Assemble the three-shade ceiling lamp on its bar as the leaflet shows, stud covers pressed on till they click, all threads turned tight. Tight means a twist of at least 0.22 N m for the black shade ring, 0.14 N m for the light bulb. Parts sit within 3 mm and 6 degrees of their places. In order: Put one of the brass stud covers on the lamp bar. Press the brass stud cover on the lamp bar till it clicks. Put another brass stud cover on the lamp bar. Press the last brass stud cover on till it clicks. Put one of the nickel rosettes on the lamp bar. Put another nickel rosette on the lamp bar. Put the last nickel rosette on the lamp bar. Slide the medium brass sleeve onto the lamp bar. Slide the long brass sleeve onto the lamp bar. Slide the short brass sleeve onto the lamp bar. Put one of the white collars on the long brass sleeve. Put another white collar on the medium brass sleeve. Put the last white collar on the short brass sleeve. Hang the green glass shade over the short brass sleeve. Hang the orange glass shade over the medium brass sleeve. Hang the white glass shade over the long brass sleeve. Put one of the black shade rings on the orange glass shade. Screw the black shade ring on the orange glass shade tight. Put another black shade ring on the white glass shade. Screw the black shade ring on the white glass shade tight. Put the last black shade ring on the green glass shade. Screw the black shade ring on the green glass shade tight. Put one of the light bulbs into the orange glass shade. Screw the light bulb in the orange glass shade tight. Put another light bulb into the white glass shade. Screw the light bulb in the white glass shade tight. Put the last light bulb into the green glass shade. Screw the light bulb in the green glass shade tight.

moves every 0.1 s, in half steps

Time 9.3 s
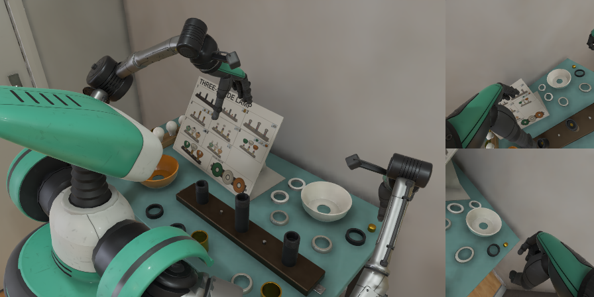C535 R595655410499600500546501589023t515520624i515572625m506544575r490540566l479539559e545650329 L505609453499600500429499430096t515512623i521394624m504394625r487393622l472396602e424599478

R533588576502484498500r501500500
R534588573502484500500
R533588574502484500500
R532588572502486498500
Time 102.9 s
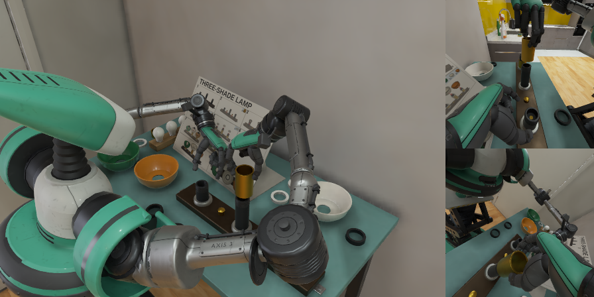C535 R512645435500600499413500550042t515515624i524572625m506572625r490543556l478542551e526610345 L486674472469579447414500551045t515494624i515413626m506456574r490460566l479461560e399648509

R500500502502502500500
hold
hold
R498506500
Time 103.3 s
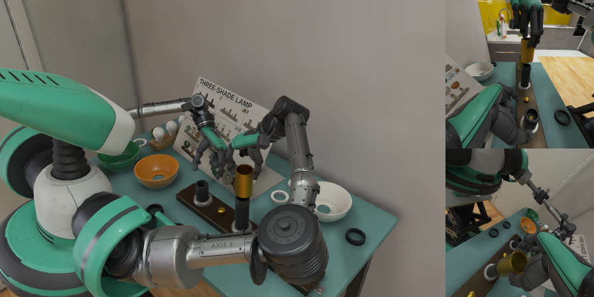C535 R512645435500600500414500551042t515515624i524572625m506572625r490543556l478542551e526610345 L486674472469579447414500551045t515494624i515413626m506456574r490460566l479461560e399648509

R498516502
R496524503
R496528503
R498530500
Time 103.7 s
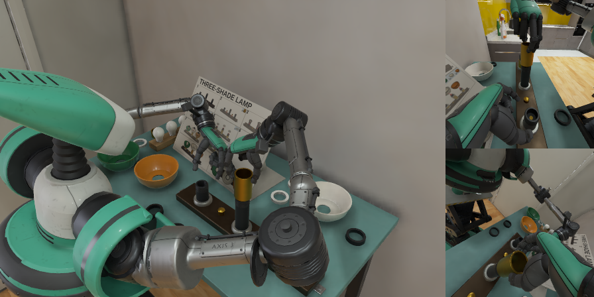C535 R511650436500600500414500551042t515515624i524572625m506572625r490543556l478542551e526611345 L486674472469579447414500551045t515494624i515413626m506456574r490460566l479461560e399648509

R500530500
R500536500
R498546500e502508498
R498556500e502508500
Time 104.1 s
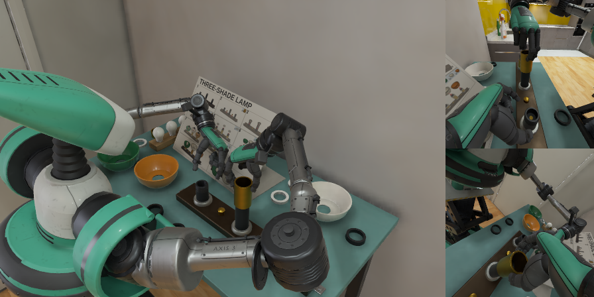C535 R511658436500600500414500551042t515515624i524572625m506572625r490543556l478542551e527614345 L486674472469579447414500551045t515494624i515413626m506456574r490460566l479461560e399648509

R500558498t502518497
R500560498
R500560498
R500556500
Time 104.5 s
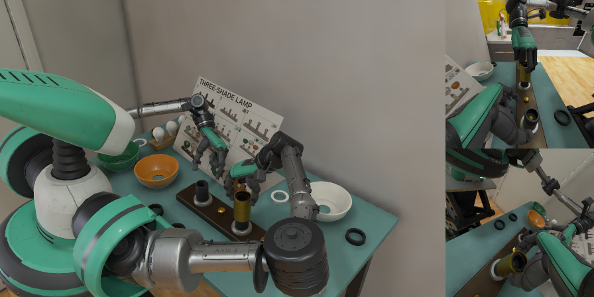C535 R511668436500600500414500551042t516515624i524572625m506572625r490543556l478542551e528617344 L486674472469579447414500551045t515494624i515413626m506456574r490460566l479461560e399648509

R500548500
R500534500
R500520500
hold
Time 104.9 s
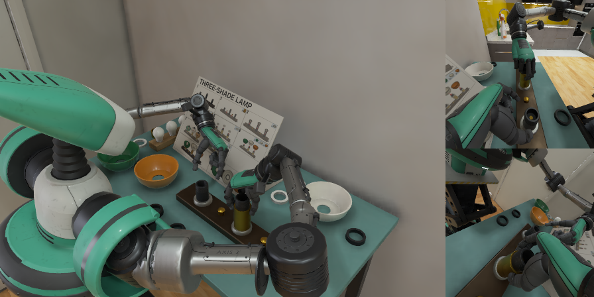C535 R511678436500600500414500551042t516515624i524572625m506572625r490543556l478542551e529620345 L486674472469579447414500551045t515494624i515413626m506456574r490460566l479461560e399648509

hold
hold
Lt500502500i501497500m500500504
Lt500507501i503491501m499495523
Lt500513500i506486500m499472544
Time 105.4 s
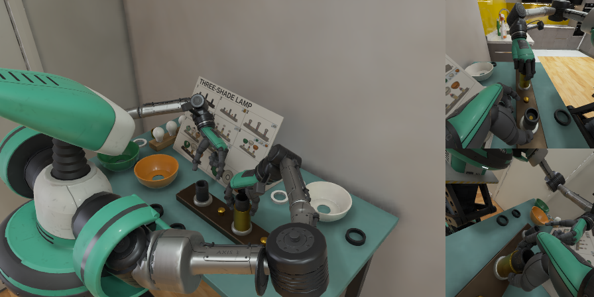C535 R511678436500600500414500551042t516515624i524572625m506572625r490543556l478542551e529620345 L486674472469579447414500551049t515497624i516408626m505457581r490460566l479461560e399648509

Lt500515499i506488499m500448544
Lt500511498i503491498m501448526
Li503496499m501463507
Lm501483500
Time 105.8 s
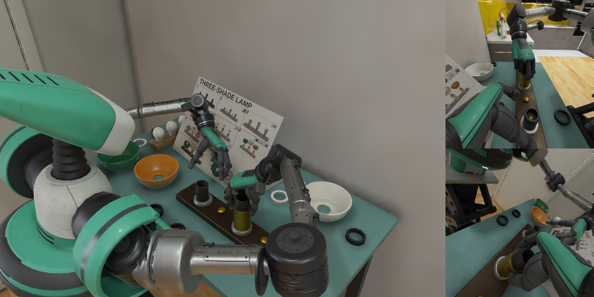C535 R511678436500600500414500551042t516515624i524572625m506572625r490543556l478542551e529620345 L486674472469579447414500551096t515512623i522396625m506401625r490460566l479461560e399648509

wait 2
Li500499500m500499500
hold
Rt500509499i500496500m500495499
Rt500501500i500499500m500499500
R500500500t500499500i500501500m500501500
R500498500t500499500i500502500m500502500
Rt500498500i500502500m500502500
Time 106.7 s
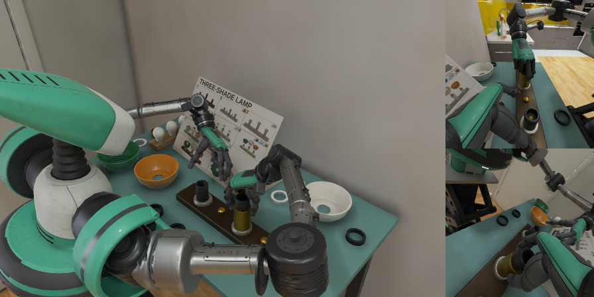C535 R511678436500600500414500551046t516513624i524574625m506574625r490543556l478542551e529620345 L486674472469579447414500551096t515512623i524396625m506394625r490460566l479461560e399648509

Rt500498500i500503500m500503500
Rt500493500i500510500m500510500r500498504l500499503
Rt499493500i499511500m500511500r500499504
Rt499496500r500498507l501498506
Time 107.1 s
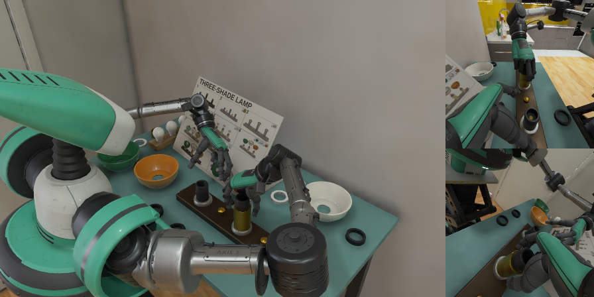C535 R511677436500600500414500551060t516508625i524583626m506583625r490542559l478541553e529620345 L486674472469579447414500551096t515512623i524396625m506394625r490460566l479461560e399648509

Rm500504500r500500504l501499503
Rr500500503l500500503
R500498498i500501500r500500502l500500502 Lt500493502i500502501m500502500
R500488498r500500502 L493498509502496500500t500487502i500508501m500508500
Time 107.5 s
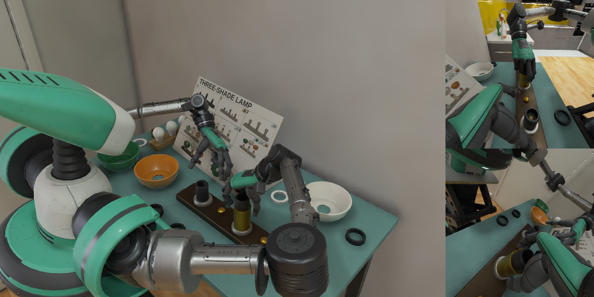C535 R511677436500600500414500551065t515506624i523586625m506586625r490541564l478540558e529620345 L486674472469579447414500550096t515509624i524397625m506395625r490460566l479461560e399648509

R500474500r500500502e496484499 L485494521504494497500t500484501i500512500m500512500
R500450500r500500502l501500501 L474488541507488495500i500511500m500512500e455486511
R502428502r500499501 L463484559509482494500t500493499i500509499m500512500
R515410506502506502500r500499501 L450476579513476494500t500496500i500502500m500504500l500500499
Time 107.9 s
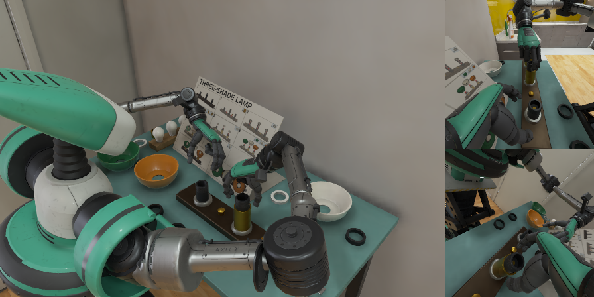C535 R512668436500600500414500551065t515506624i523586625m506586625r490541566l479540559e528616344 L482672480475582448410500543071t515495624i523410625m506409625r490460566l479461560e390646511

R534410509503512504500l500499501 L442478589515472493500t500498500i500501500m500501500l500499500
R559416513503522506500 L441474595517470495500t500498500i500501500m500501500l500499500
R580428517505528507500 L441474597517470495500t499500500i500503500m500503500l500500501e418472497
R595436521505532507500 L441474597520472497500t500501500
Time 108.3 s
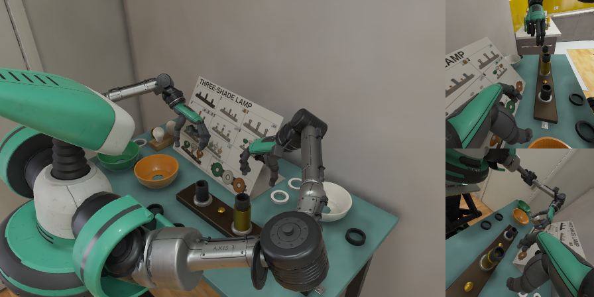C535 R525650439496600504423494564065t515507624i523586625m506586625r490540566l478539560e527614345 L469667501491589456402500521065t515492624i523413625m506412625r490460566l479461560e373642512

R599438522507534507500 L441476597520472497500t500501500m500502500l500501500
R593442521507532507500e499488520 L441476595518472499500
R584448520509530507500e497484519 L441476595518470499500
R565460515507524503500 L441474595520470501500
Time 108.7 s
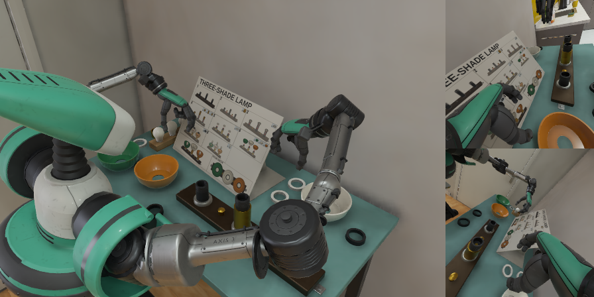C535 R543638443492599511440486579065t515506624i523586625m506586625r490540566l478539560e527611349 L458663521500594467400500501065t515493624i523413625m506413625r490460566l478461560e360638509

R544472509504516501500 L441474595520470501500
R521486505502508500500 L441476595519470503500
L443482595519470503500
L444494592519472503500
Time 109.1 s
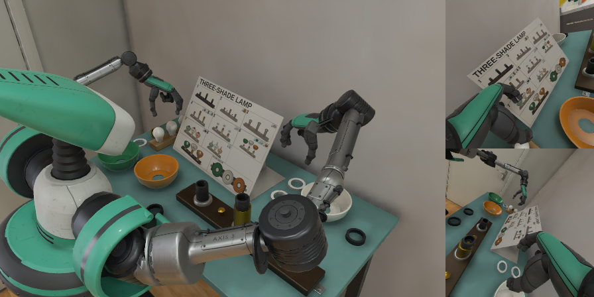C535 R547636444492599512444485581065t515507624i523586625m506586625r490540566l478539560e527610351 L446659541504598480402500480065t515493624i523413625m506413625r490460566l478461560e352636507

R500500500 L446508590517472505500
L449532583517474505500
L452550579515476506500
L458568574515478506500
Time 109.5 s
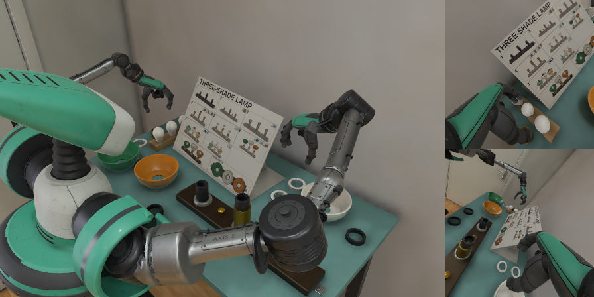C535 R547636444492599513444485581065t515507624i523586625m506586625r490540566l478539560e527610351 L436666559503600492407500463065t515493624i523413625m506413625r490460566l478461560e348636505

L461576567513478506500
L467580556511482504500e489506494
L475580543509486505500e496504499
L485572529507490503500
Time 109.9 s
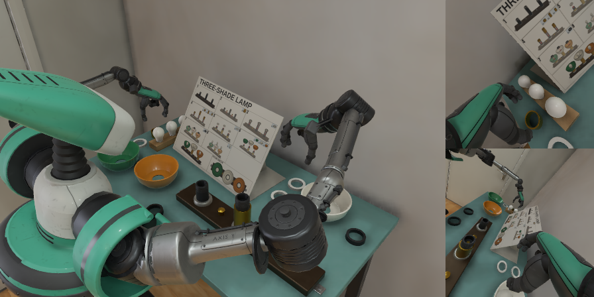C535 R547636444492599513444485581065t515507624i523586625m506586625r490540566l478539560e527610351 L431680570501600498412500453065t515493624i523413625m506413625r490460566l478461560e346637504

L490562516
L495544507
L498530500502500500500
L500514498
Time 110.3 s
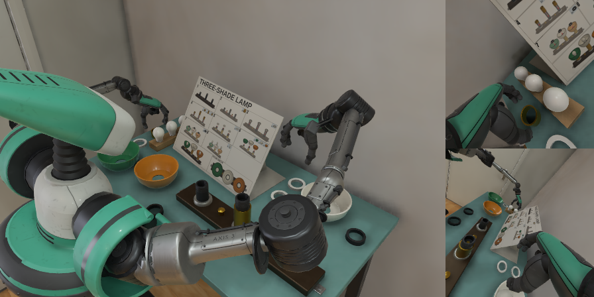C535 R547636444492599513444485581065t515507624i523586625m506586625r490540566l478539560e527610351 L429691572500600500413500451065t515493624i523413625m506413625r490460566l478461560e346639504

L500504500
hold
hold
L502512498
L502524498
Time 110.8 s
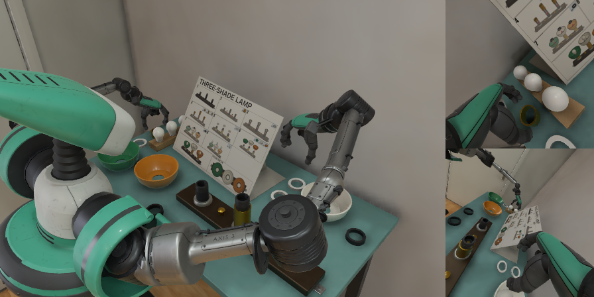C535 R547636444492599513444485581065t515507624i523586625m506586625r490540566l478539560e527610351 L430692572500600500413500451065t515493624i523413625m506413625r490460566l478461560e346639504

L502536498500500502500
L502540500
L502534500
L502522500
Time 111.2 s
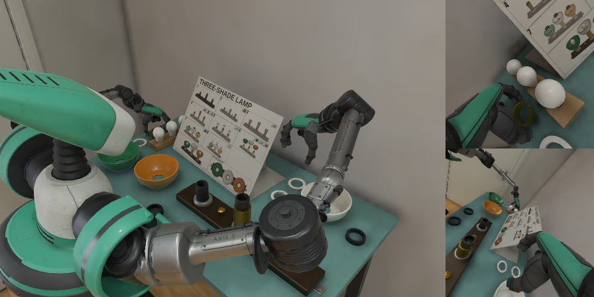C535 R547636444492599512444485581065t515507624i523586625m506586625r490540566l478539560e527610351 L430700572500600500413500451065t515493624i523413625m506413625r490460566l478461560e347641504

L500510500
hold
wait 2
Lt500495500i500505500m500505500
hold
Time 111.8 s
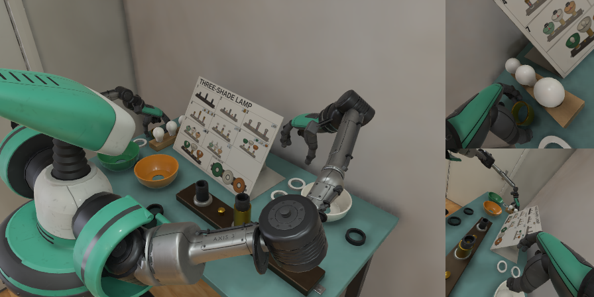C535 R547636444492599513444485581065t515507624i523586625m506586625r490540566l478539560e527610351 L430701572500600500413500451063t515492624i523414625m506414625r490460566l478461560e347641504

Lt500495500i500505500m500505500
Lt500496500i500505500m500505500
Lt500496500i500505500m500505500
Lt500496500i500505500m500505500
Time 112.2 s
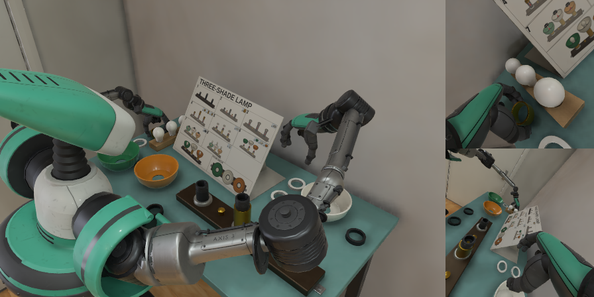C535 R547636444492599513444485581065t515507624i523586625m506586625r490540566l478539560e527610351 L430700572500600500413500451050t515486624i523421625m506421625r490460566l478461560e347641504

Lt500496500i500505500m500505500
Lt500496500i500505500m500505500
Lt500501500i501500500m500505500
Lt500496500i500501500m500501500
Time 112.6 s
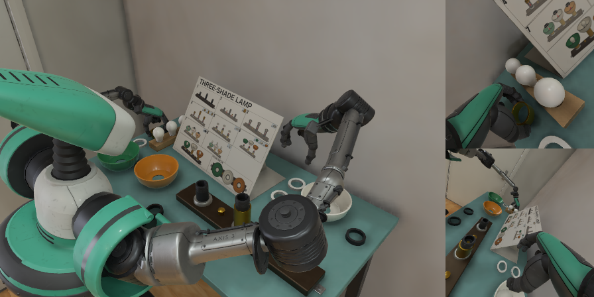C535 R547636444492599513444485581065t515507624i523586625m506586625r490540566l478539560e527610351 L430700572500600500413500451045t515485625i524425626m506426626r490460566l478461560e347641504

Lt501489498i499504499m500503498r500499498l501499498
Lt501481497i499508499m500506498r500500497
L500496500i499509499m500507498r500500497l501499497
L500492500t501483497i499510498m500509498r500500497
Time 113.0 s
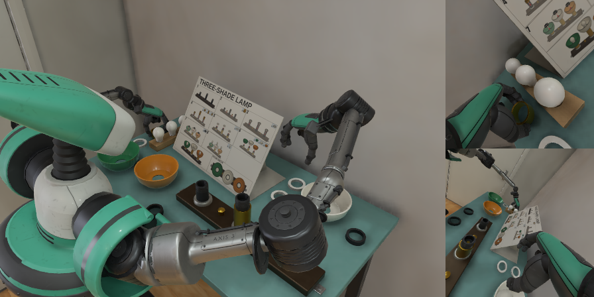C535 R547636444492599512444485581065t515507624i523586625m506586625r490540566l478539560e527610351 L430700572500600500413500451043t515483624i524425625m506425625r490460564l479460558e347641504

L500476500t501483497r500500497l500500498
L500454498i499510498r500500497l500500498
L501428496r500500497l500500498
L505410491498504500500
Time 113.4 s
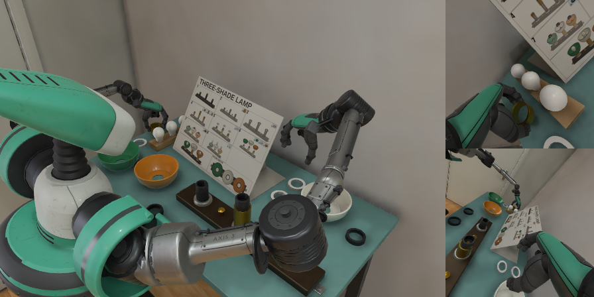C535 R547636444492599512444485581065t515507624i523586625m506586625r490540566l478539560e527610351 L430692571500600500413500451042t515483624i524426625m506426625r490460560l479460555e347639504

L511404478500514500500r500499497l500499498
L521416458500528500500
L532438434500542500500
L542462414498554500500r499499499l500499498
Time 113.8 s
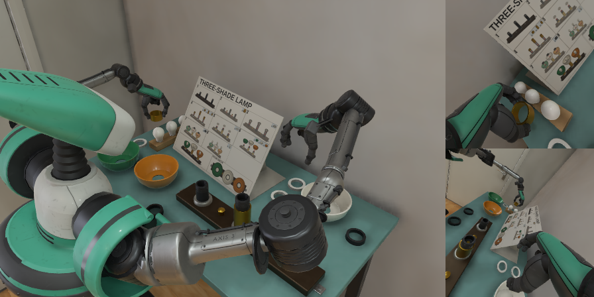C535 R547636444492599512444485581065t515507624i523586625m506586625r490540566l478539560e527610351 L433677566500600501407500462042t515483624i524426625m506426625r490459557l478459553e347637504

L550480398498564500500e511494506
L553492392498568500500
L555494392500570500500r500499499
L555498392498570500500
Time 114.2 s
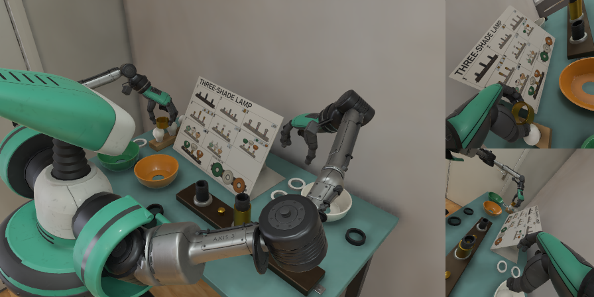C535 R547636444492599512444485581065t515507624i523586625m506586625r490540566l478539560e527610351 L444672543500600501401500512042t515483624i524426625m506426625r490458556l478458551e350637506

L555498392498568500500
L555498392498568500500
L555498392498570500500
L553498394498570500500e572506520
